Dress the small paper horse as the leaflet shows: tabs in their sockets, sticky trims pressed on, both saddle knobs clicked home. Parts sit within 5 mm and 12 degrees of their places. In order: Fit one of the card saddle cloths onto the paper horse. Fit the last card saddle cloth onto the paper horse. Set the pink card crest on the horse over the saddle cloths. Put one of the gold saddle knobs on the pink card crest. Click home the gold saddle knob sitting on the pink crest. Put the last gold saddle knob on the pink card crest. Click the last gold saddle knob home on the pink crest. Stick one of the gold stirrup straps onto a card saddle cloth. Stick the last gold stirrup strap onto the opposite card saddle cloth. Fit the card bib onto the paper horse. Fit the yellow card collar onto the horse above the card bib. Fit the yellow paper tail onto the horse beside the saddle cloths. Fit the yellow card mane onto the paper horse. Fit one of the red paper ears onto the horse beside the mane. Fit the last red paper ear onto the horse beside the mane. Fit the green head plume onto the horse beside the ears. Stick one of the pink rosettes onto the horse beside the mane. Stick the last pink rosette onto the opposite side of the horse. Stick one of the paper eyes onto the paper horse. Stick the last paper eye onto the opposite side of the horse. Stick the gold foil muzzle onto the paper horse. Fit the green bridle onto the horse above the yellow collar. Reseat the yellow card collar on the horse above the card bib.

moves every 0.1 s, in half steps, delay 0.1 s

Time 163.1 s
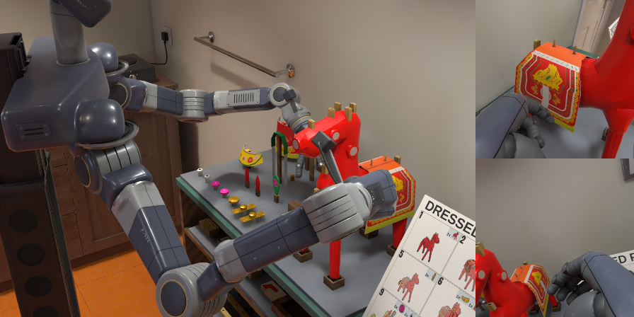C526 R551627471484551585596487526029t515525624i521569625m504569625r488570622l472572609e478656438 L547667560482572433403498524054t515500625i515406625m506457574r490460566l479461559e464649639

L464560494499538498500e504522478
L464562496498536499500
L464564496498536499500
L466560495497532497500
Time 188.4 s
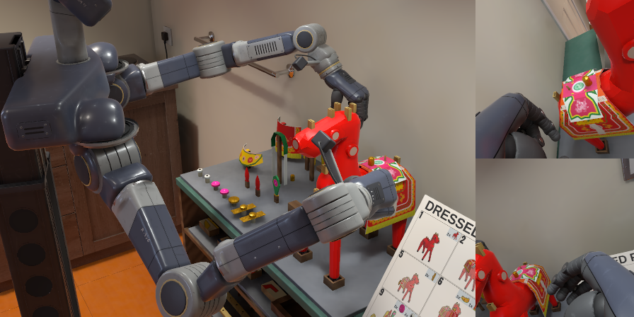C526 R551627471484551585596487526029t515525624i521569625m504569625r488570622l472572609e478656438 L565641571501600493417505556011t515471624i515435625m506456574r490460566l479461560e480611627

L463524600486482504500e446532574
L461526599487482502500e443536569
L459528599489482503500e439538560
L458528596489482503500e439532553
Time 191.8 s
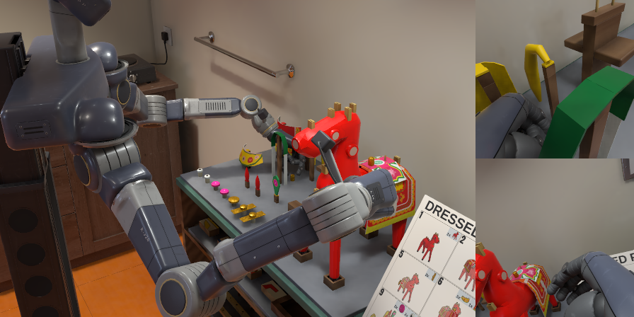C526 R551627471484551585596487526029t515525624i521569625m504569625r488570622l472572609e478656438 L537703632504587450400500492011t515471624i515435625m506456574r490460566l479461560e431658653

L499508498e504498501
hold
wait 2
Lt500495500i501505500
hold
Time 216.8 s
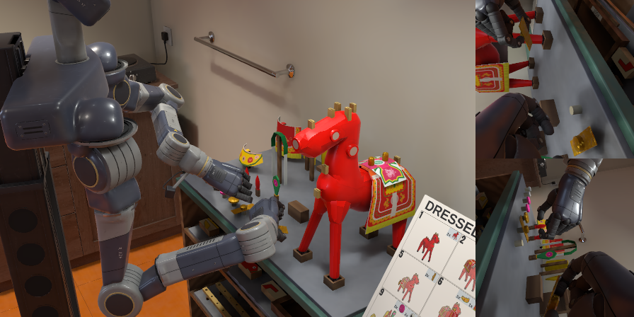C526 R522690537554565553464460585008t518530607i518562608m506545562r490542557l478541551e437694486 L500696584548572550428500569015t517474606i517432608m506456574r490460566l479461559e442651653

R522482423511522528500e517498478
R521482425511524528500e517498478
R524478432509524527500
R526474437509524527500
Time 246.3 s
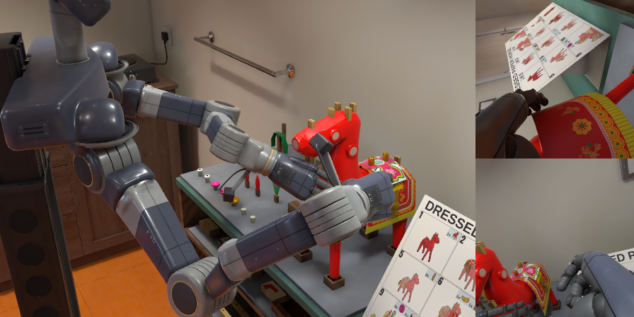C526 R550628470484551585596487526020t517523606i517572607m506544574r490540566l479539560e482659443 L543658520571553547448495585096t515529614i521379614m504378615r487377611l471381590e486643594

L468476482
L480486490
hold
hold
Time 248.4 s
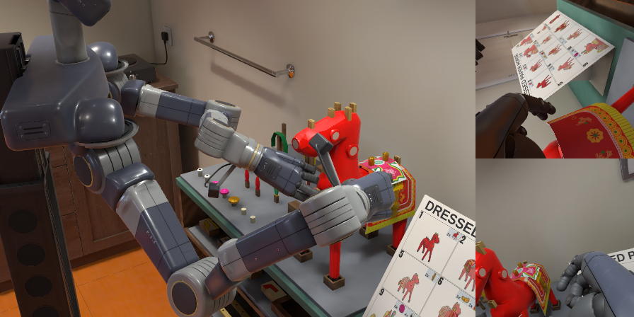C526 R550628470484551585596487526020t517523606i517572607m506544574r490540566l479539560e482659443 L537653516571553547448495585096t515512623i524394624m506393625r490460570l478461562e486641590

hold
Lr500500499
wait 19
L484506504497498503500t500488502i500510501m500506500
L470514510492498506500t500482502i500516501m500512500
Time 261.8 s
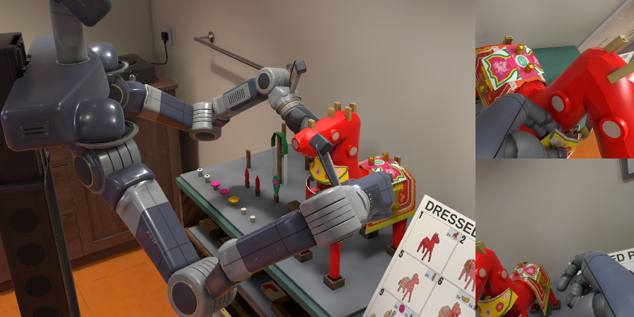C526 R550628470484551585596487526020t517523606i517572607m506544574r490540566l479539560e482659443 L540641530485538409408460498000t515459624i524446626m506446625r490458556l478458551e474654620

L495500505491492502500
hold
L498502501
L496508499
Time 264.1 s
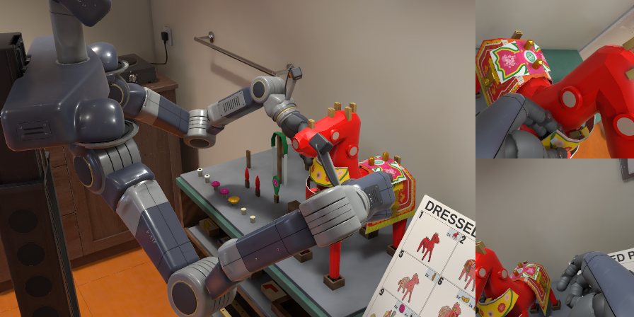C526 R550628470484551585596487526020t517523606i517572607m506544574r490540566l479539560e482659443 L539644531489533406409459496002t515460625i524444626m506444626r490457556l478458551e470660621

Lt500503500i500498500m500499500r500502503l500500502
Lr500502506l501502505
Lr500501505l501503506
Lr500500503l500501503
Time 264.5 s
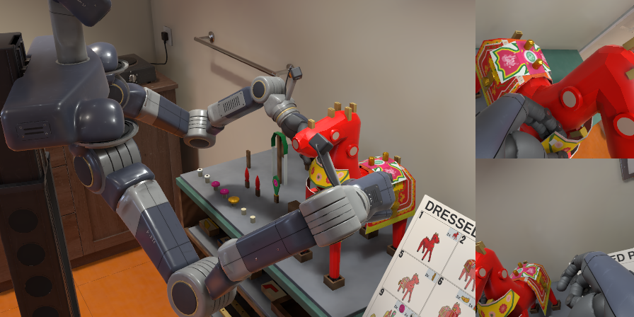C526 R550628470484551585596487526020t517523606i517572607m506544574r490540566l479539560e482659443 L539644531489533406409459496008t515464625i524441626m506441626r490459559l478458553e470660621

Lr500500502l500500502
Lr500500502l500500502
L500496506r500500502
L503494518r500500502
L510492532r500500502l501500501
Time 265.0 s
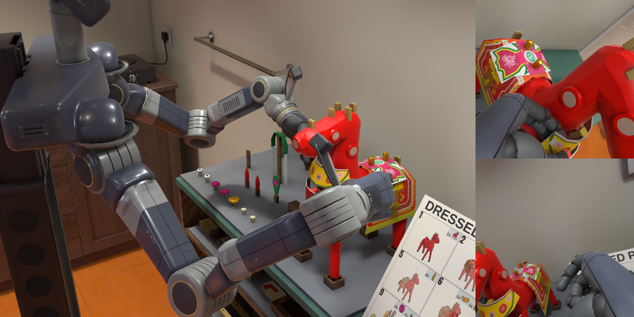C526 R550628470484551585596487526020t517523606i517572607m506544574r490540566l479539560e482659443 L540644531489533406409459496008t515464625i524441626m506441626r490459563l478460558e470660621

L514490546
L514488548r500500502
L513490543r500501501l500501501
L508492529
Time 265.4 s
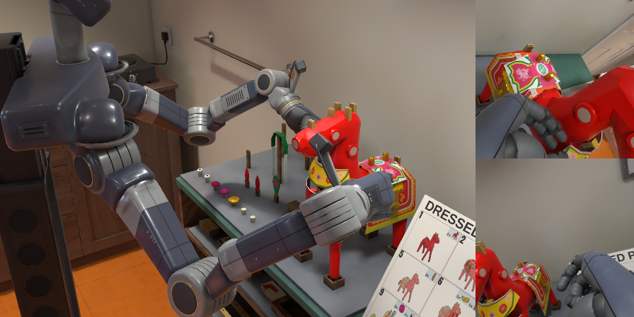C526 R550628470484551585596487526020t517523606i517572607m506544574r490540566l479539560e482659443 L543642540489533406409459496008t515465625i524441626m506441626r490459565l479460559e469659624

L504496514
L499498504
hold
hold
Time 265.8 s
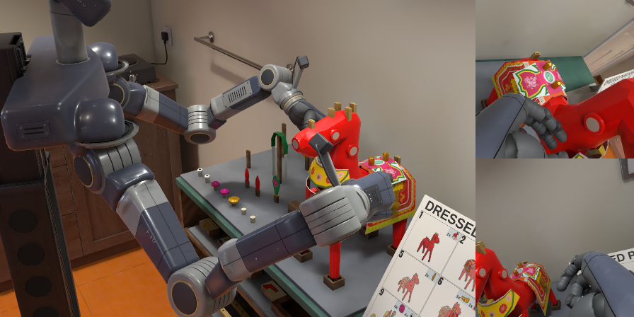C526 R550628470484551585596487526020t517523606i517572607m506544574r490540566l479539560e482659443 L544641543489533406409459496008t515465625i524441626m506441626r490460566l478461560e469658625

Lt500502500i500498501m500501499
Lt500511502i500486503m499508492
Lt500528502i499470502m499517475
Lt500540499i493461498m500514460
Lt500537496i493467495m501506460
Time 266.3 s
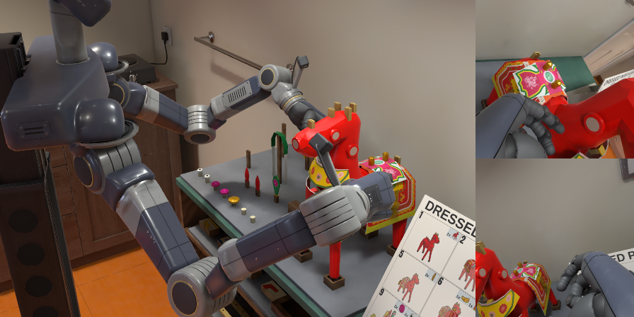C526 R550628470484551585596487526020t517523606i517572607m506544574r490540566l479539560e482659443 L544641543489533406409459496029t515482627i524421629m505455609r490460566l478461560e469658625

Li494481496m501500475
Li496492498
Lm500499496
Lm500499498
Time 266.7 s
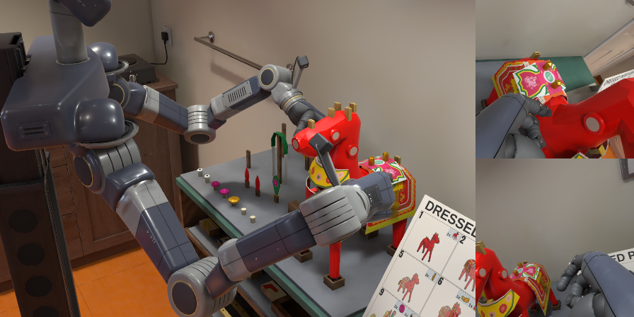C526 R550628470484551585596487526020t517523606i517572607m506544574r490540566l479539560e482659443 L544641543489533406409459496071t515511623i516394624m506457576r490460566l478461560e469658625

hold
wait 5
L498500508503502497500t500486501i500508501
L498502516508506494500t500483501i500512501
L499504527513510489500t500484501i500512500e501482517
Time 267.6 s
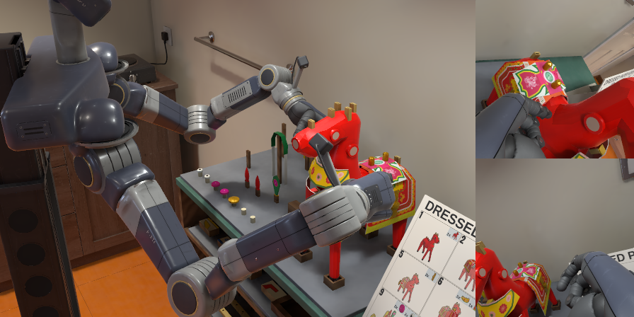C526 R550628470484551585596487526020t517523606i517572607m506544574r490540566l479539560e482659443 L544641544489534407409460496068t515510623i515398625m506456575r490460566l478461560e469658625

L500506535519514485500t500487500i500506499e501478519
L500506544524516482500t500486500i500508499
L498506545526518480500t500487500i500512500
L498508545527518479500t500489500i500512500
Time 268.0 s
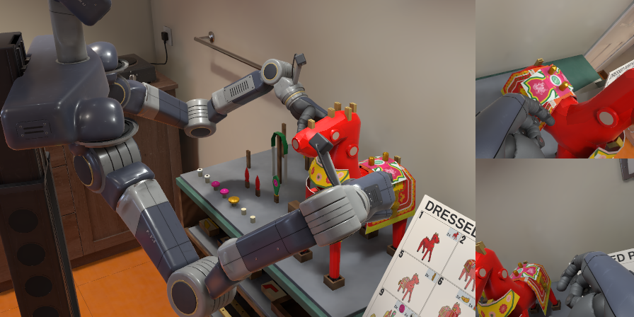C526 R550627470484551585596487526020t517523606i517572607m506544574r490540566l479539560e482658443 L545643551485548414405470500041t515489624i515411625m506456575r490460566l478461560e469654629

L500508546527518479500t500491500i500512500
L499508548526518480500t500492500i500512500
L498508545526518480500t500496500i500509500
L498510545527518479500m500500499r500500499l501500499
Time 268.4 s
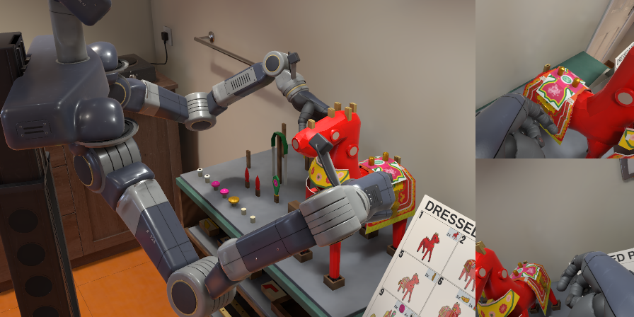C526 R550628470484551585596487526020t517523606i517572607m506544574r490540566l479539560e482658443 L545646562482567428402484509021t515477624i515427625m506456574r490460566l478461560e469650632

L498508545527518479500i500503500m500500499r500499500l501500500
L498510545526518480500m500499500
L498510545528518481500t501496499i501506499m500500499r500500499l500500499e492484521
L498510545529518479500t501498500i500502500m500500501r500500501l500500501e490484522
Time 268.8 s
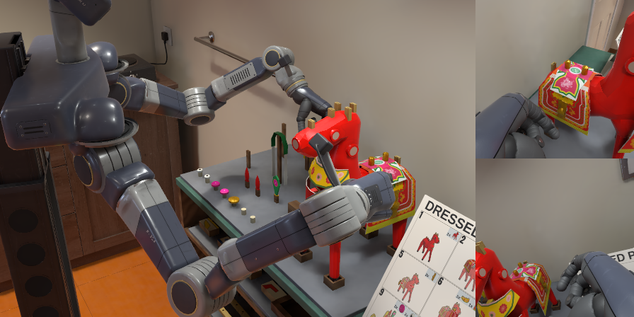C526 R550627470484551585596487526020t517523606i517572607m506544574r490540566l479539560e482658443 L545649572486582445402497521016t515475624i515432626m506456574r490460566l479461559e467648636

L496508545527518479500t501497500i500503500r500501500l500499500
L496510545526518480500t500494499i500506499m500500498r500500498l500499499
L496510545526518480500t499500500i500501500m500500501r500499500l501500500
L498510545526518480500i499498500m500500501r500500501l500501501
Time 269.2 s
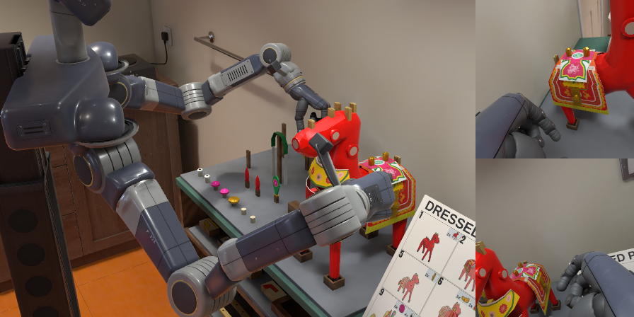C526 R550627470484551585596487526020t517523606i517572607m506544574r490540566l479539560e482659443 L545652582493594466406506535010t515472624i516436625m506456574r490460566l479460559e465646640

L496512545526518480500t500502501
L496512545527518479500
L496512545527518479500
L496512545526518480500
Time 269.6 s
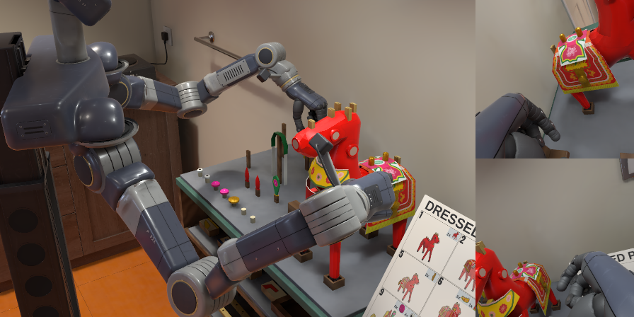C526 R550628470484551585596487526020t517523606i517572607m506544574r490540566l479539560e482659443 L546655593505599486414512549012t515472624i515435625m506456575r490460566l479461560e461646644

L496514545526518480500e476502518
L494514544526518480500
L494512544526518480500
L496514545526518480500
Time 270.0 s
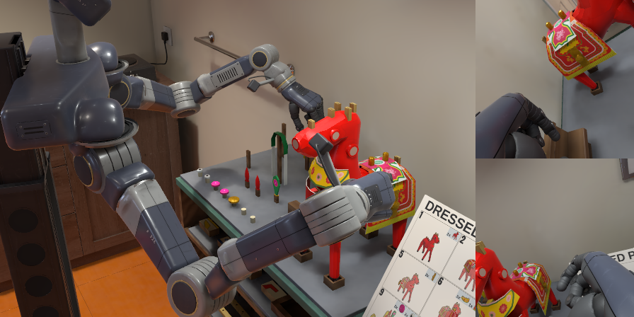C526 R550628470484551585596487526020t517523606i517572607m506544574r490540566l479539560e482659443 L546658604519598504423512563011t515472624i515435625m506456575r490460566l479461560e455647648

L495514546527518479500
L496514545527518479500
L496514545526518480500
L495516546526518480500
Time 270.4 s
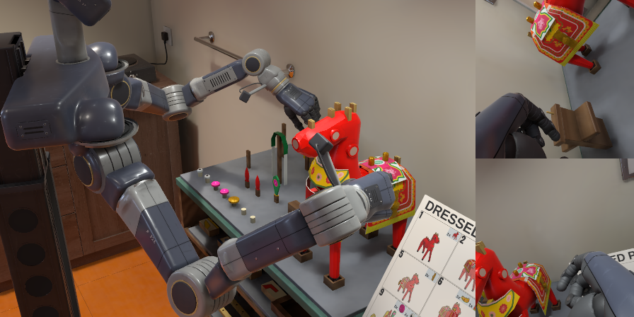C526 R550627470484551585596487526020t517523606i517572607m506544574r490540566l479539560e482659443 L546661614536591520435510575011t515472624i515435625m506456575r490460566l479461560e448651650

L495516546526518480500
L498518543524516482500e467514507
L504520538519512485500
L508522529511508491500
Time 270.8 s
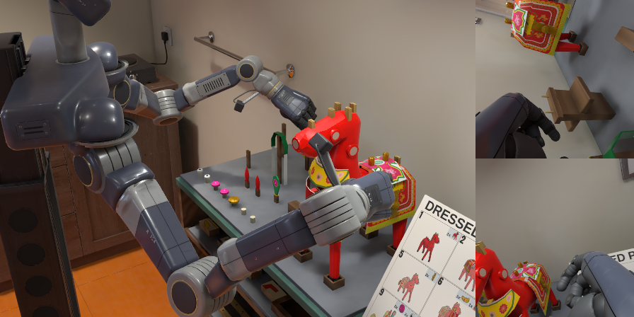C526 R550627470484551585596487526020t517523606i517572607m506544574r490540566l479539560e482659443 L546664624552580531447503584011t515472624i515435625m506456575r490460566l479461560e441655652

L512522518505504495500
L508514509
hold
hold
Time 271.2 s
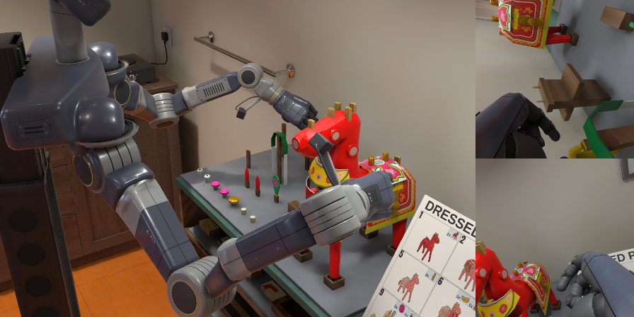C526 R550627470484551585596487526020t517523606i517572607m506544574r490540566l479539560e482659443 L549669629557575533450500587011t515472624i515435625m506456575r490460566l479461560e439657651

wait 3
L498498499
L499498498
hold
hold
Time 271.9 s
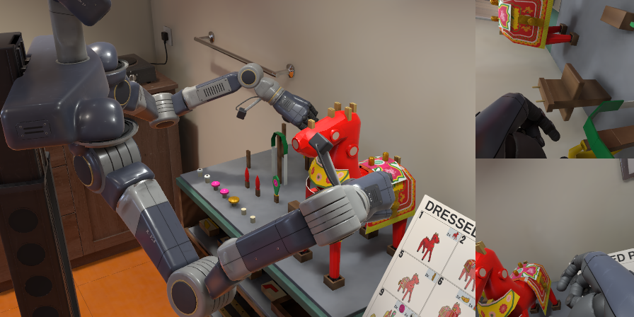C526 R550627470484551585596487526020t517523606i517572607m506544574r490540566l479539560e482659443 L549669629557575533450500587011t515472624i515435625m506456575r490460566l479461560e439657651

hold
L505510505
L514520510
L518524511
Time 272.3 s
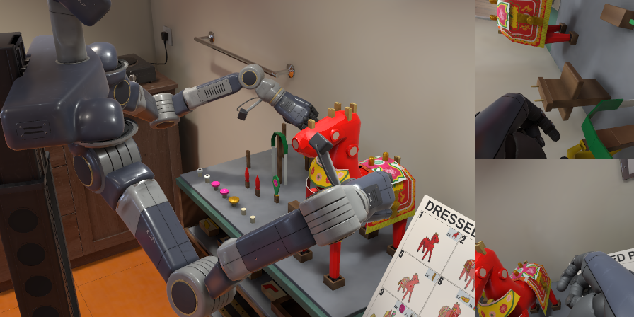C526 R550627470484551585596487526020t517523606i517572607m506544574r490540566l479539560e482659443 L550670629557575533450500587011t515472624i515435625m506456575r490460566l479461560e439657651

L515520513
L512516510
L509512507
L503506503
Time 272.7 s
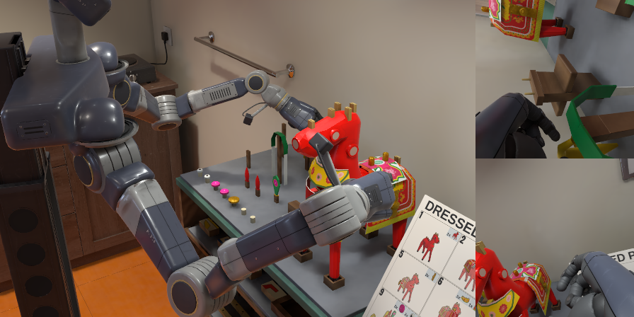C526 R550627470484551585596487526020t517523606i517572607m506544574r490540566l479539560e482659443 L554675631557575533450500587011t515472624i515435625m506456575r490460566l479461560e441658649

L499502502
hold
hold
Lt500495500i500504500
Lt500494500
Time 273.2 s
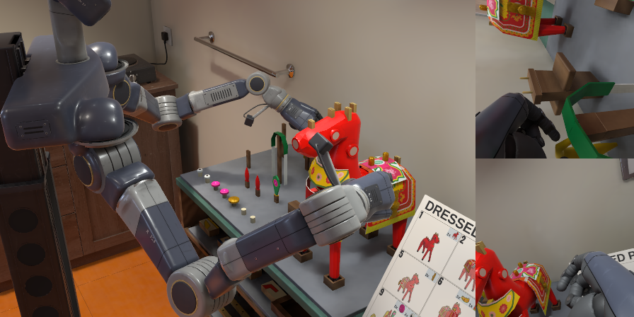C526 R550627470484551585596487526020t517523606i517572607m506544574r490540566l479539560e482659443 L554675632557575533450500587011t515472624i515435625m506456575r490460566l479461560e442658649

Li501505500
Lt500495500i501505500
Lt500496500i501505500
Lt499500500i500503500
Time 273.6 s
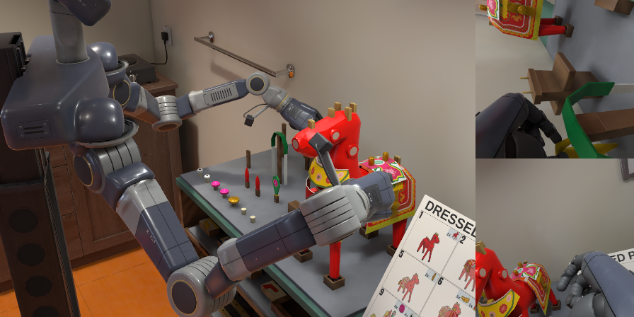C526 R550627470484551585596487526020t517523606i517572607m506544574r490540566l479539560e482659443 L554675632557575533450500587003t515466625i516440626m506456575r490460566l479461560e441658649

Lt500496498i500504498m500500499r500500499l500499499
Lt501491497i501509497m500500497r500500497l501500498
L498496501t502486495i502512495l501500497
L498486501i502511496m500500497r500500497l501499497
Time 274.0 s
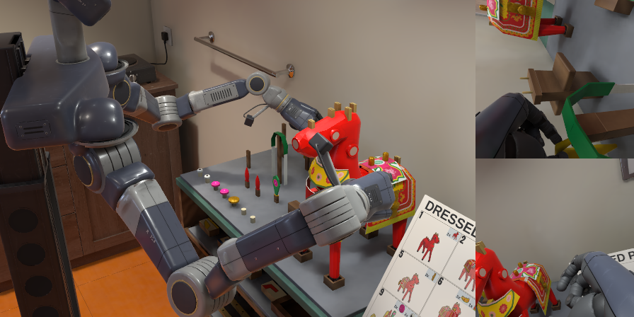C526 R550627470484551585596487526020t517523606i517572607m506544574r490540566l479539560e482659443 L554675631557575533450500587001t515465624i516442625m506456573r490460565l479461559e441658649

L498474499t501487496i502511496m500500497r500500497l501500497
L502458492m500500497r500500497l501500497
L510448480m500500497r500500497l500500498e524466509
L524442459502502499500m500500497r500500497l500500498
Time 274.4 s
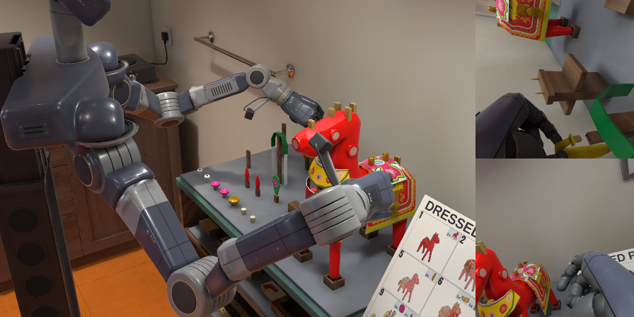C526 R550627470484551585596487526020t517523606i517572607m506544574r490540566l479539560e482659443 L554670631557575533450500586000t515464624i516442625m506456570r490460562l479461555e443656650

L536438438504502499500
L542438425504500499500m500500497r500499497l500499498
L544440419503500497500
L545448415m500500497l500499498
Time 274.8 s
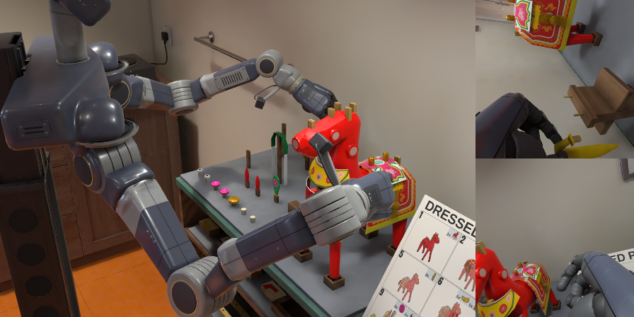C526 R550628470484551585596487526020t517523606i517572607m506544574r490540566l479539560e482659443 L563655616558574535450498587000t515459623i517447623m507456566r490460558l479460553e455646649

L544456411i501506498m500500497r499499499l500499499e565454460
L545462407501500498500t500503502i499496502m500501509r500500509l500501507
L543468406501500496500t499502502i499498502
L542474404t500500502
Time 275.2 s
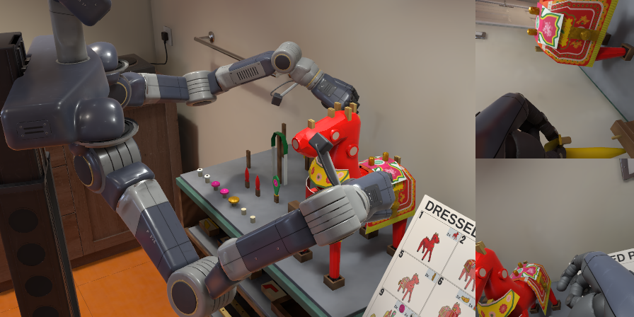C526 R550627470484551585596487526020t517523606i517572607m506544574r490540566l479539560e482659443 L574646596559573535450498587000t515459623i517446624m507457568r490460561l479460555e469636640

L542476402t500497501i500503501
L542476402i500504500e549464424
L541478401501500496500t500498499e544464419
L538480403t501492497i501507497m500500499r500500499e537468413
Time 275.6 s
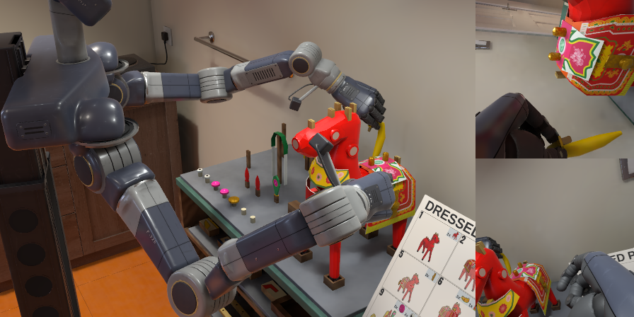C526 R550628470484551585596487526020t517523606i517572607m506544574r490540566l479539560e482659443 L584641574559573535450498587000t515460625i516445626m507457574r490460566l478461559e481629624

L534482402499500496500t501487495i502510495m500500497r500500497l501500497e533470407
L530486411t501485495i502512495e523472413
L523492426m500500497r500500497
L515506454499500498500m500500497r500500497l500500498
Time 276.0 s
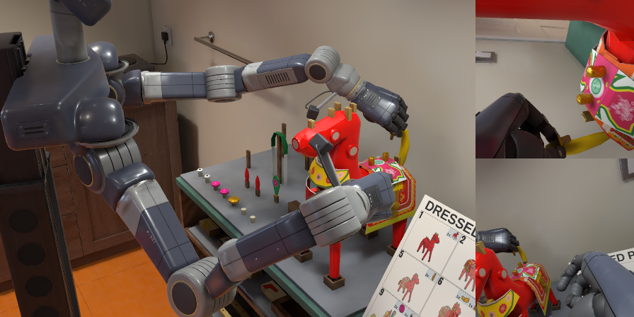C526 R550628470484551585596487526020t517523606i517572607m506544574r490540566l479539560e482659443 L592638553560571535450499587000t515457624i516447625m507457571r491460563l479461557e488622604

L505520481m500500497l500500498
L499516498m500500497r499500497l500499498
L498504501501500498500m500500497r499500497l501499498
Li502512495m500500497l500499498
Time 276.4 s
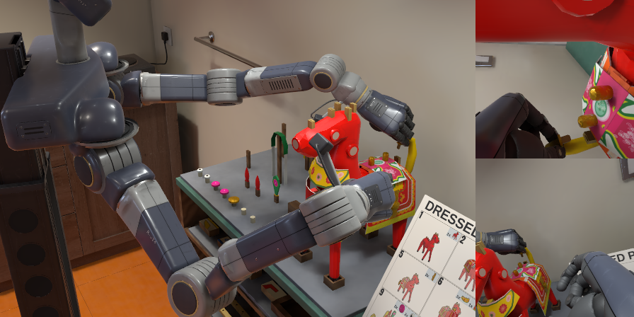C526 R550627470484551585596487526020t517523606i517572607m506544574r490540566l479539560e482659443 L593641549561571535450500587000t514456624i516446625m507457568r490460560l479460554e489621598

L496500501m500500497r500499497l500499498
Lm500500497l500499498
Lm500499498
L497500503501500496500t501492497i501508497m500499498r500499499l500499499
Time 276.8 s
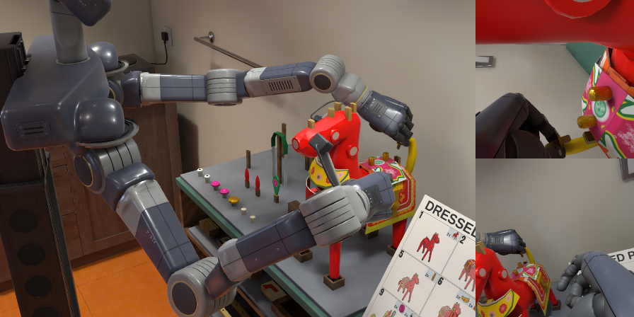C526 R550628470484551585596487526020t517523606i517572607m506544574r490540566l479539560e482659443 L593641549561571535450500587000t514457624i516447625m507457564r490459557l478459552e489622598

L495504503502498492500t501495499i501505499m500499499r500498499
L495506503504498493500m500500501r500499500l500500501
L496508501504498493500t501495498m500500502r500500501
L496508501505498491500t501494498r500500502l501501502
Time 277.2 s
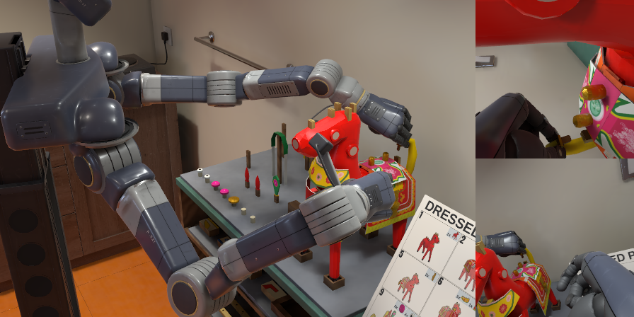C526 R550627470484551585596487526020t517523606i517572607m506544574r490540566l479539560e482659443 L593642549564567538449500586000t514458625i517446626m507456564r490458557l478458552e489623599

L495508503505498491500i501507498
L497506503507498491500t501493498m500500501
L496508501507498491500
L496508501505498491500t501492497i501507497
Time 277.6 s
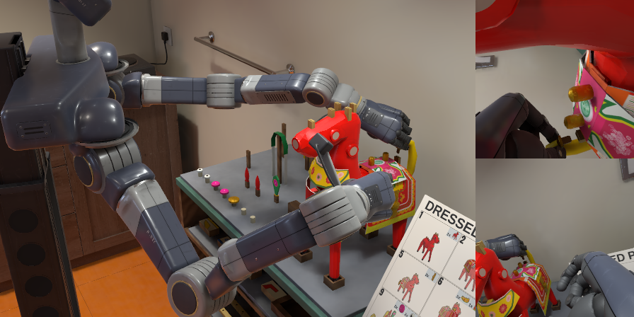C526 R550627470484551585596487526020t517523606i517572607m506544574r490540566l479539560e482659443 L593644549568561541448500585000t514458625i517446626m507456565r490458558l479459553e489625601

L496506501502500492500i501508497m500500499
L496500501501500496500r500500499l500500499
hold
L498498501
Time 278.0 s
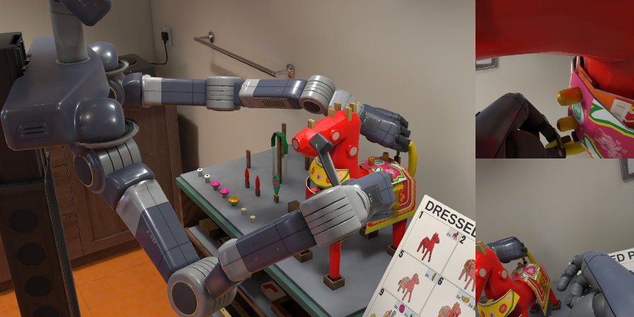C526 R550628470484551585596487526020t517523606i517572607m506544574r490540566l479539560e482659443 L593645549570557543447501585000t514457624i516446626m507456565r490458558l479459553e488627602

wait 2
L497500503
L496502505
L495504505
L495506503
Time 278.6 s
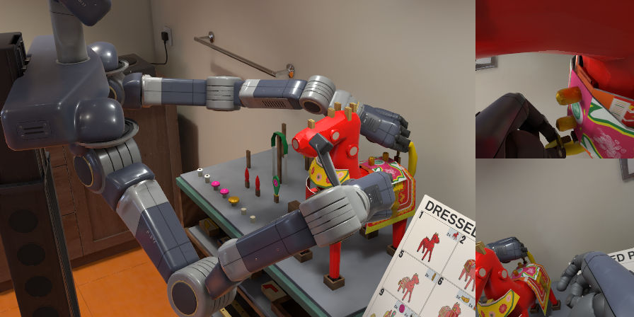C526 R550628470484551585596487526020t517523606i517572607m506544574r490540566l479539560e482659443 L593645549570557543447501585000t514457624i516447626m507456565r490458558l478459552e488627602

L496508501
L498510501
L496510501m500500499
L496508501502500501500t502491497i502509497r499499499
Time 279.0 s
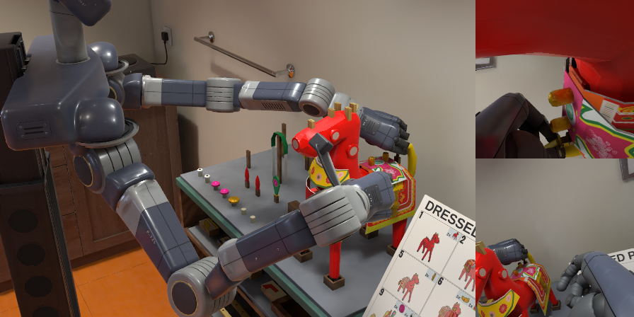C526 R550627470484551585596487526020t517523606i517572607m506544574r490540566l479539560e482659443 L593647549570557543447501585000t514457624i516446626m507456565r490458558l478459552e488628602

Lt501494498i501506498
L496500501500500500500m500500501r500500501
Ll500500501
hold
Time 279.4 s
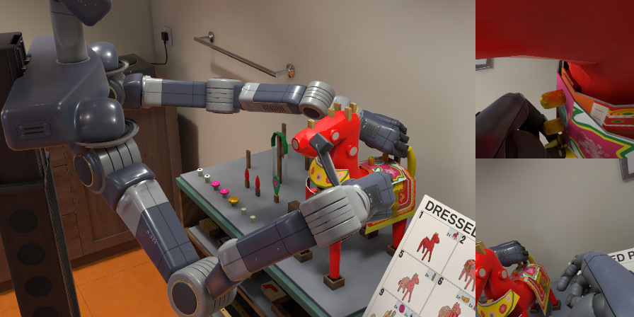C526 R550628470484551585596487526020t517523606i517572607m506544574r490540566l479539560e482659443 L593649549569557543447500585000t514457624i516446626m507456564r490457557l478459552e488629602

Lm500500501
hold
L497498503
hold
hold
